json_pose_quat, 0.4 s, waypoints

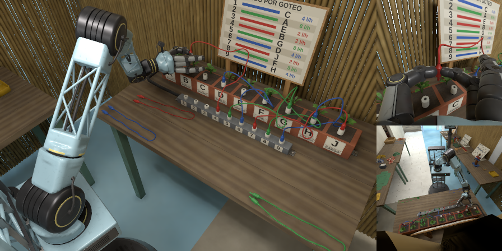R 861 318 218, 96 -26 0, -26 -96 0, 5, tips 0 -17 158, 30 100 175, 0 12 160, -30 95 176. Base. Camera 120 -594 953, 42 56 -72, 76 -65 -6
{"arm": {"position": [0.861, 0.318, 0.218], "rotation": [0.094, 0.701, -0.093, 0.701], "gripper": 0.005, "thumb": [0.000, -0.017, 0.158], "index": [0.030, 0.100, 0.175], "middle": [0.000, 0.012, 0.160], "ring": [-0.030, 0.095, 0.176]}, "base": [0.000, 0.000, 0.000]}

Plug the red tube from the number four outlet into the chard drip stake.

{"arm": {"position": [0.862, 0.352, 0.169], "rotation": [0.091, 0.701, -0.090, 0.701], "gripper": 0.000, "thumb": [0.000, -0.006, 0.152], "index": [0.030, 0.099, 0.175], "middle": [0.000, -0.004, 0.151], "ring": [-0.030, 0.096, 0.176]}}
